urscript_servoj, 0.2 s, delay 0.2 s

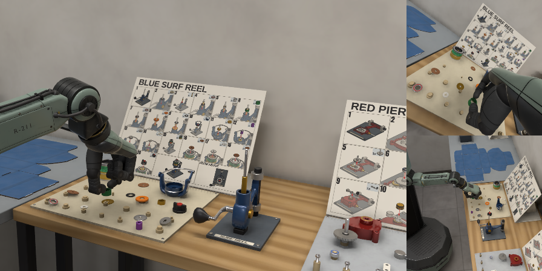R joints -33 -5 108 10 -67 -14, 429 295 58, -2 2 -100, 69 73 0, 6, tips 22 38 129, 24 72 131, 8 54 78, -13 50 69. Torso joints 730. Base. Camera 360 -660 440, 28 93 -25, 96 -28 5
servoj([-0.5827, -0.0935, 1.8825, 0.1761, -1.1678, -0.2370])
rq_move(242)
set_thumb([0.022, 0.038, 0.129])
set_index([0.024, 0.072, 0.131])
set_middle([0.008, 0.054, 0.078])
set_ring([-0.013, 0.050, 0.069])
set_torso([0.730])
set_base([0.000, 0.000, 0.0000])

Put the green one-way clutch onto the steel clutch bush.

servoj([-0.4138, 0.0356, 1.9194, 0.2726, -1.3696, -0.3728])
rq_move(255)
set_thumb([0.022, 0.043, 0.127])
set_index([0.025, 0.068, 0.129])
set_middle([0.008, 0.053, 0.079])
set_base([0.000, 0.000, 0.0003])
